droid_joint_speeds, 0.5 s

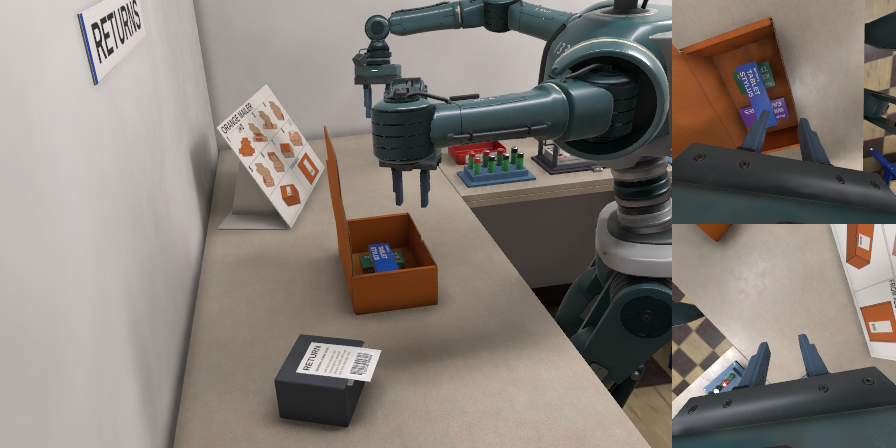R joints 102 39 -108 61 116 -83 -71, 582 -279 224, -3 21 -98, 100 1 -3, 40. L joints 92 40 -97 119 89 -84 -12, 380 122 173, 0 -1 -100, -100 0 0, 40. Torso joints 447. Base. Camera 40 1245 681, 37 -82 -43, -92 -38 -8

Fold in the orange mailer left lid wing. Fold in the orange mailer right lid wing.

[0.00, -0.01, 0.00, -0.01, 0.00, 0.00, -0.01, 0.63, 0.00, 0.00, 0.00, -0.01, 0.00, 0.00, 0.00, 0.64, 0.000, -0.048, -0.074, 0.476]
